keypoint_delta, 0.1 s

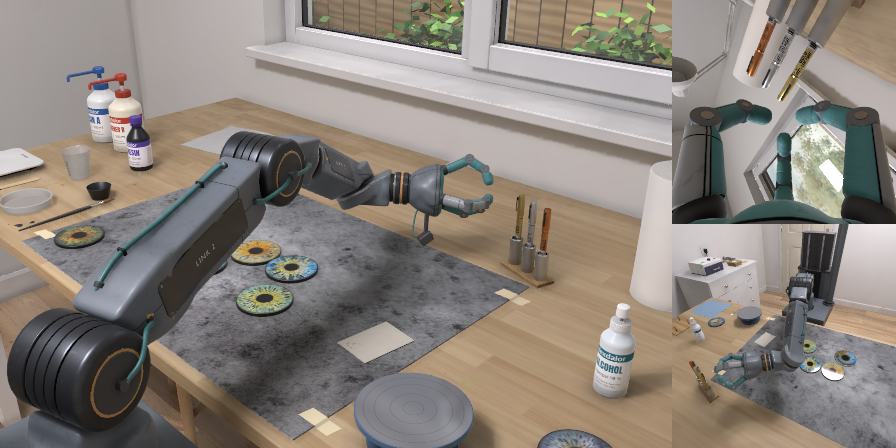R 276 525 1248, 99 3 -13, 13 -1 99, 30, tips 0 -23 132, 20 12 133, -20 11 133. Camera 665, -1 42 91, 100 1 0

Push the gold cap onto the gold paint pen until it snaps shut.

R486487502499500495500500504t500500501i500500500m500500499
